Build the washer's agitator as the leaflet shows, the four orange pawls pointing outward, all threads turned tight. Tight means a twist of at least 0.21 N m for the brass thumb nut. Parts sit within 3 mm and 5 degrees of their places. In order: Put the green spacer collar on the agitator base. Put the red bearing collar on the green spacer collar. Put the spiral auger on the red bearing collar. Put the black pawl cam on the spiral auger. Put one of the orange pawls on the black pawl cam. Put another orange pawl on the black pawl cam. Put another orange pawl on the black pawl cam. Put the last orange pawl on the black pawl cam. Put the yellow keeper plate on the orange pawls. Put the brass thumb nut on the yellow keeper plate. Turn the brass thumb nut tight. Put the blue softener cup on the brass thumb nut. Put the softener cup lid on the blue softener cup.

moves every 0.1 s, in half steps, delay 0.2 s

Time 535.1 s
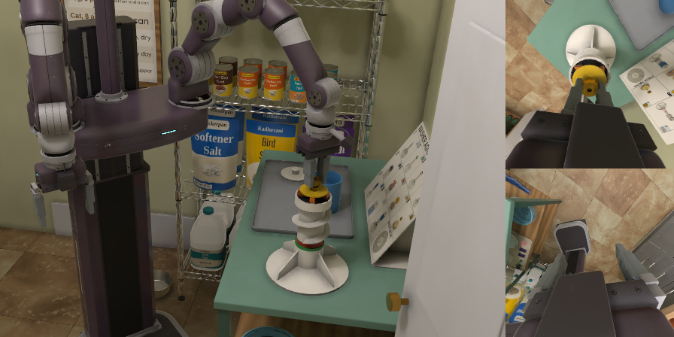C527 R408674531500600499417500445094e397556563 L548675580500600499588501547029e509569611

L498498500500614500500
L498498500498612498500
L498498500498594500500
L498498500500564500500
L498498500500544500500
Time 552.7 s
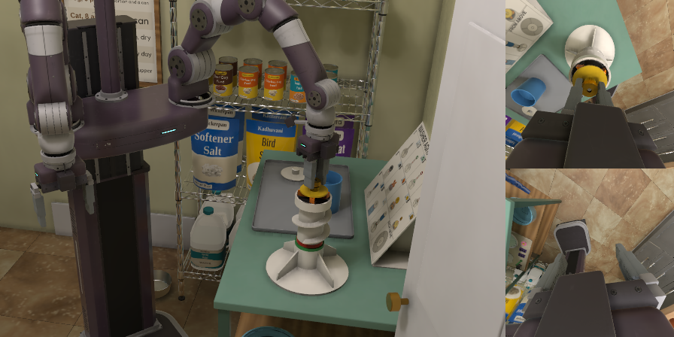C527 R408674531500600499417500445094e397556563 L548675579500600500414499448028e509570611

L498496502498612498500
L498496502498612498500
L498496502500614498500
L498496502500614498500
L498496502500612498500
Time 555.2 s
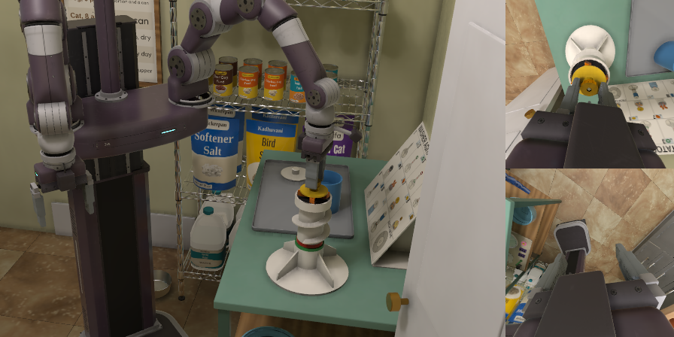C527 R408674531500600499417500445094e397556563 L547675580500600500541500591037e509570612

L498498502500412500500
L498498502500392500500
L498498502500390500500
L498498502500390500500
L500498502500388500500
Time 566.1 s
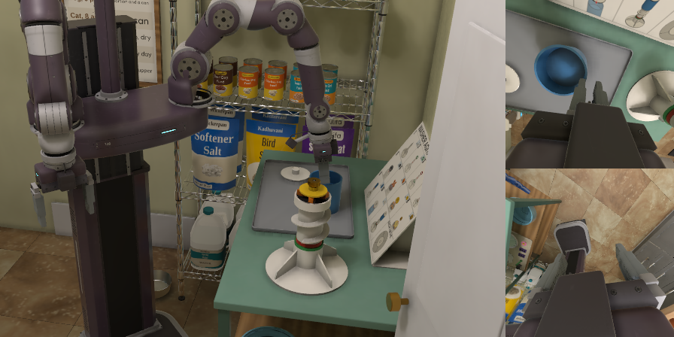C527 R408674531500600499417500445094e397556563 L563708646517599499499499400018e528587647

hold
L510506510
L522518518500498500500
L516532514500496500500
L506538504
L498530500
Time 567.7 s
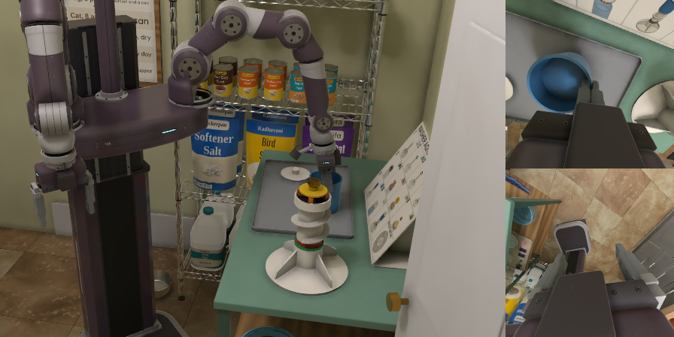C527 R408674531500600499417500445094e397556563 L566718649517599500501499400006e532596648

L496476498
L498454496500502498500
L496436478500508498500
L492426454500514500500
L490424436500518502500
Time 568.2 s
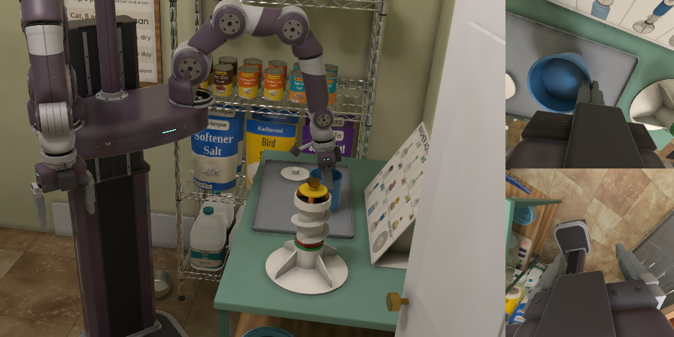C527 R408674531500600499417500445094e397556563 L566713648517598499501499400006e531592648

L488424424500522500500
L488422420500524500500
L488422420500524500500
L488422420500524500500
L488424420500524500500
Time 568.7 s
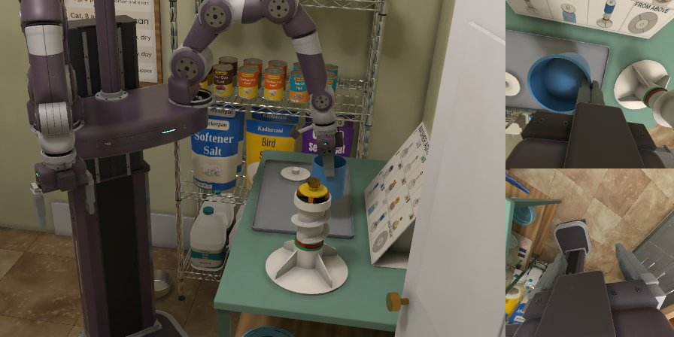C527 R408674531500600499417500445094e397556563 L564696634518598497486500401006e522577639

L486424420498522502500
L486422420498522502500
L488422420500522500500
L488424422500522500500
L488424422498522500500
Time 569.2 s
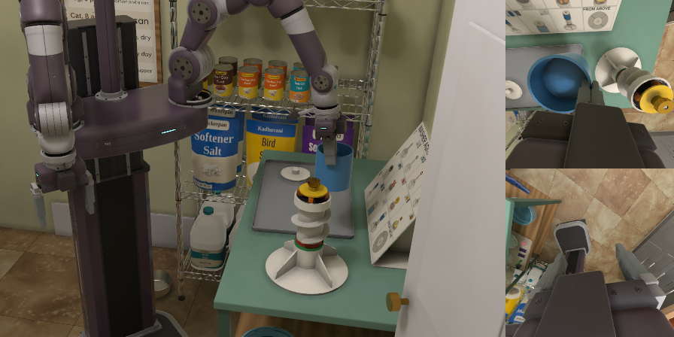C527 R408674531500600499417500445094e397556563 L561675611516599493465499406006e511565630

L488422420498522500500
L488422420500520500500
L488424420500518500500
L488436428498518500500
L490450438498516500500
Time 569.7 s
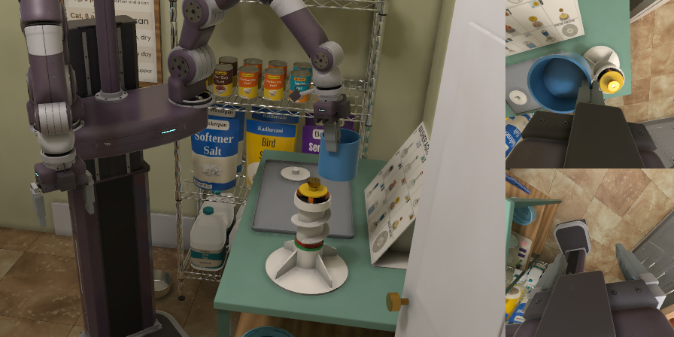C527 R408674531500600499417500445094e397556563 L559656591515599491448500415006e502558625

L494478462
L496502486
L498508500
hold
L500498504
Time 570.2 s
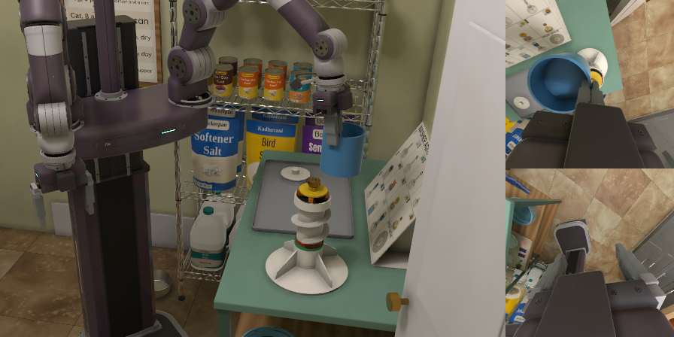C527 R408674530500600499417500445094e397556563 L557647578513598489439499420006e501558621

hold
L498498502
hold
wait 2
L476498492502506498500
L452498484502512498500
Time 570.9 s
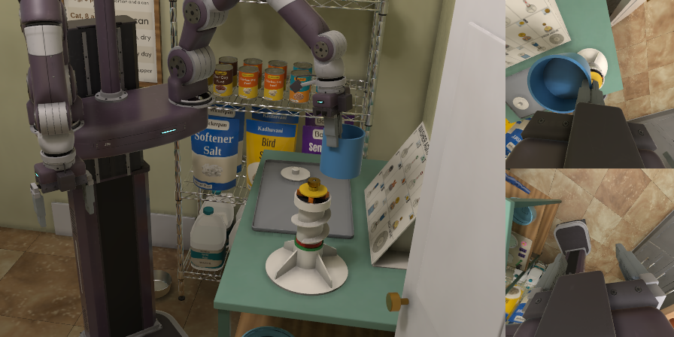C527 R408674531500600499417500445094e397556563 L557648578513598489440499420006e501558621

L434498476500514500500
L430500474500516500500
L436508480498516498500
L446518486498512498500
L464532496496506496500
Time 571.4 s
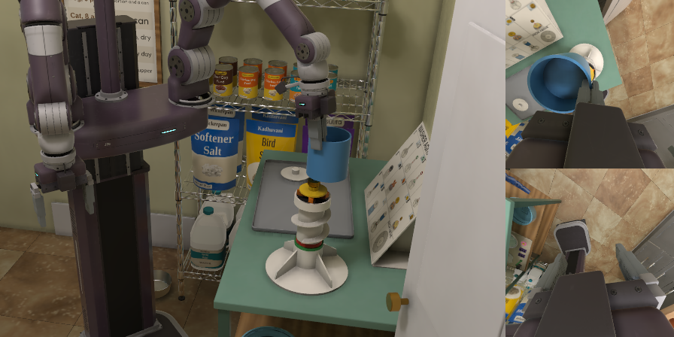C527 R408674531500600499417500445094e397556563 L546648573513598488432500427006e495556620

L480544506494502494500
L490544510492502494500
L494534510494500494500
L496518508
hold
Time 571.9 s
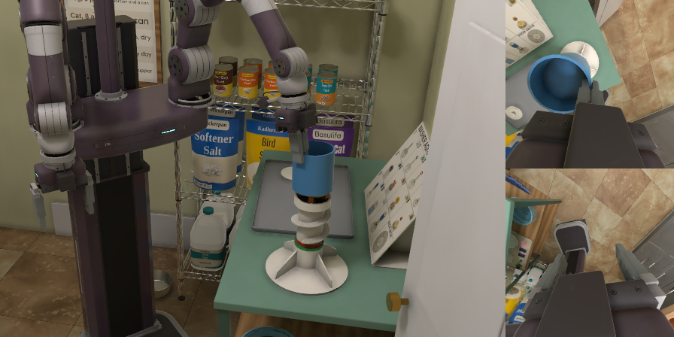C527 R408674530500600499417500445094e397556563 L537657572516597483428500431006e492556620

hold
hold
L498498502
L498502502
L498506502
L502506500
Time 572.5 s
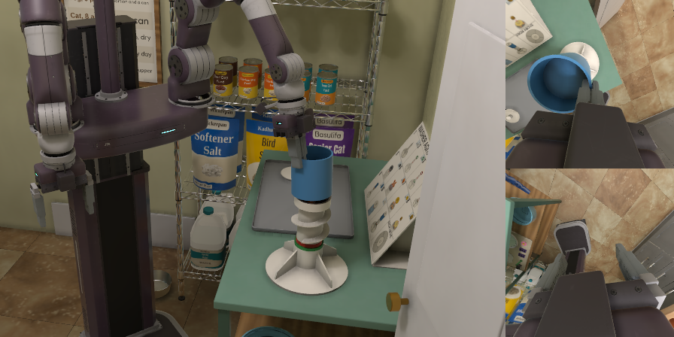C527 R408674531500600499417500445094e397556563 L537660573518597482428500431006e492557620

L504504498
L504502496
L504502496500500500500
L504500496504500504500
L504500496506502506500
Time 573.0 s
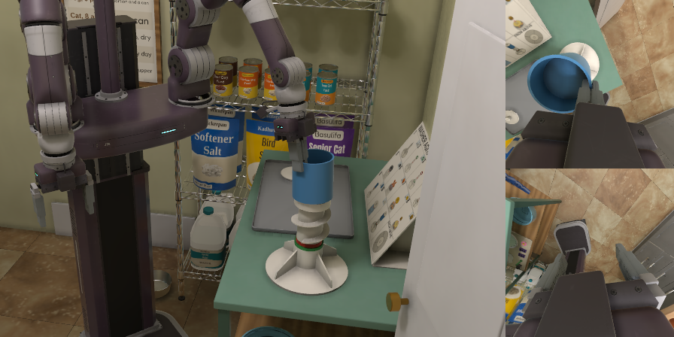C527 R408674531500600499417500445094e397556563 L538662572518597482428500431006e493558618

L504502496506502506500
L504502496504500506500
L502504498
L498506500500500500500
L498508500
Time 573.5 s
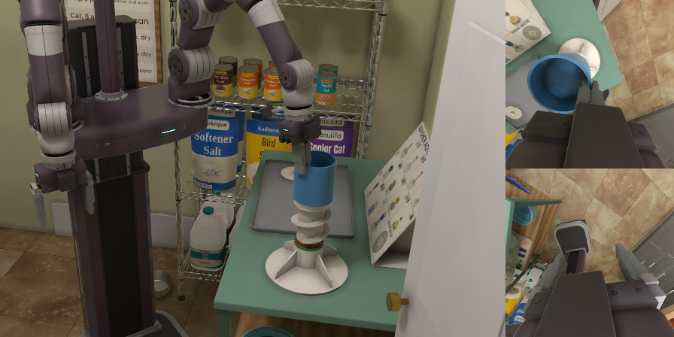C527 R408674531500600499417500445094e397556563 L539663571512598487428500431006e496560616

L498508502
hold
L498504502
hold
hold
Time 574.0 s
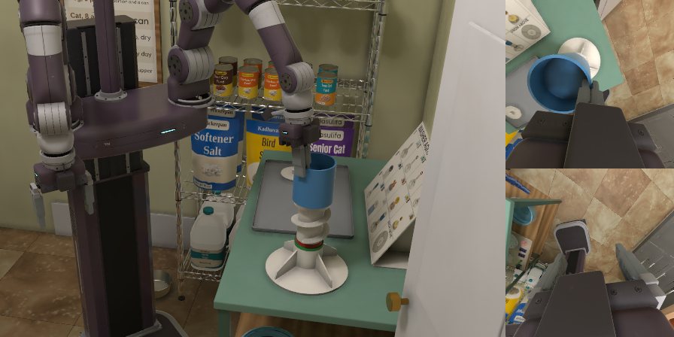C527 R408674530500600499417500445094e397556563 L539664571512598488428500431006e497561615

L500498502
hold
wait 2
L498498502
hold
hold
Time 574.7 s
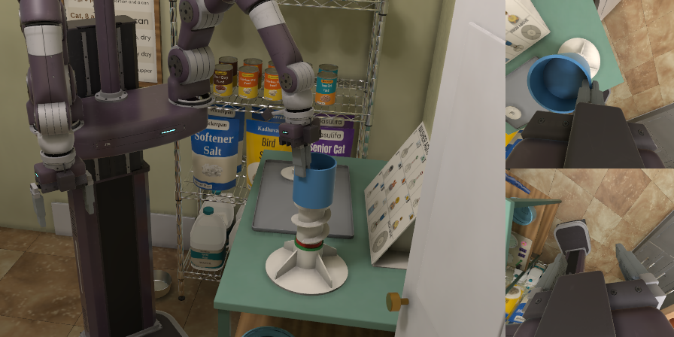C527 R408674531500600499417500445094e397556563 L539664571512598487428500431006e497561615

hold
L500498502500500500512
hold
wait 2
L498494502
L498476502
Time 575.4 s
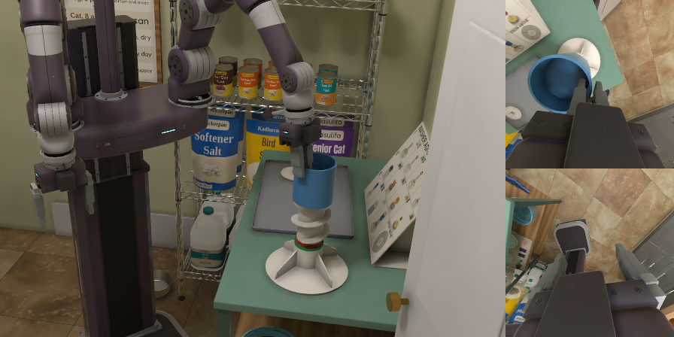C527 R408674531500600499417500445094e397556563 L539664571512598487428500431018e497561615

L498456504
L498440510
L500440522500496500500
L502454556500488500500
L504474588500480500520
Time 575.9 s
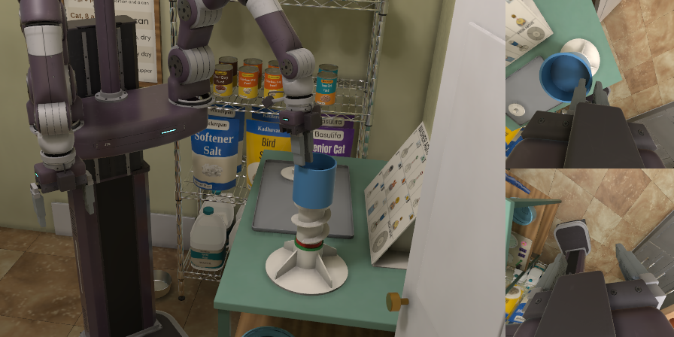C527 R408674531500600499417500445094e397556563 L539655572513598487428500431018e494557618

L506492608500474502500
L506506616500472502500
L506518614502470500500
L506530612502468500500
L506540610502468500500
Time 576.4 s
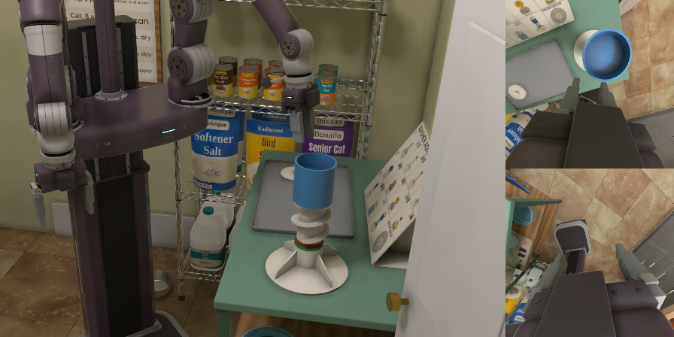C527 R408674531500600499417500445094e397556563 L540652596514598489443499418038e489551631

L506546608502468500500
L506550606502466500500
L506556604504464500500
L504560602504464500500
L504562600502464500500
